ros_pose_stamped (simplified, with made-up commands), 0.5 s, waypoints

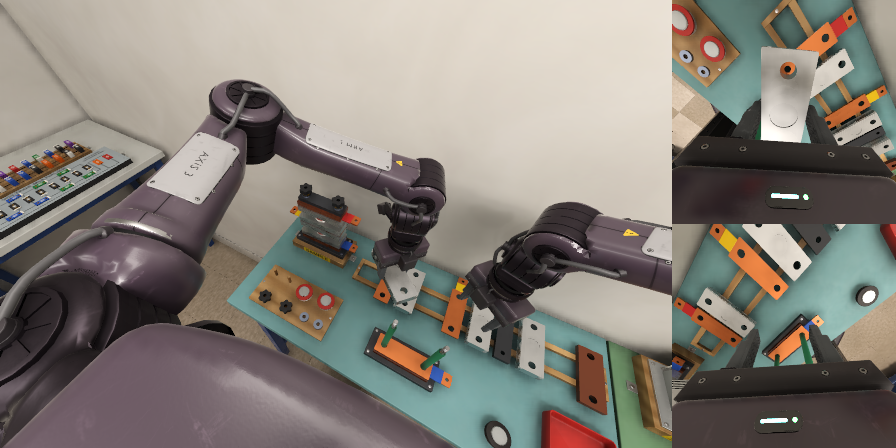R 456 -135 225, 0 0 -100, -67 -74 0, 65. L 469 63 215, 1 0 -100, 72 -69 1, 56. Base. Camera 125 37 779, 56 31 -77, 48 -88 0
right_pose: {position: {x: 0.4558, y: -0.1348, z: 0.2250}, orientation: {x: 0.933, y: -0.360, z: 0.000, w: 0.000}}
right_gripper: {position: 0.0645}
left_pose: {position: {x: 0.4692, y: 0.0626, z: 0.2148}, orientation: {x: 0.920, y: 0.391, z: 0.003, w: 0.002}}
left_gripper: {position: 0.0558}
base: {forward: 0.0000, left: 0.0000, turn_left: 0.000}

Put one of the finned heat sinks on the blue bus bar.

right_pose: {position: {x: 0.5293, y: -0.1978, z: 0.1187}, orientation: {x: 0.997, y: -0.080, z: 0.000, w: -0.002}}
left_pose: {position: {x: 0.3755, y: -0.0121, z: 0.2690}, orientation: {x: 0.764, y: 0.646, z: 0.001, w: 0.001}}
left_gripper: {position: 0.0457}
base: {forward: 0.0001, left: 0.0000, turn_left: 0.000}
